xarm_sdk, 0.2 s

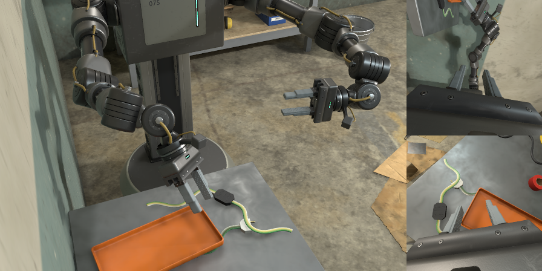R 803 -150 78, 56 27 -78, 70 -67 26, 52. L 631 153 153, -17 -98 2, -3 3 100, 40. Camera 1428 -352 809, -73 25 -64, 34 94 -2
right.set_servo_cartesian([803.0, -149.8, 78.2, 161.3, -34.4, 56.9])
right.set_gripper_position(404)
left.set_servo_cartesian([631.3, 153.0, 152.6, 88.7, -1.7, -10.0])
left.set_gripper_position(308)

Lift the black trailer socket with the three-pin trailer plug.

right.set_servo_cartesian([769.7, -127.2, 69.4, 170.3, -33.4, 46.4])
left.set_servo_cartesian([631.1, 154.0, 152.7, 88.7, -1.7, -10.0])
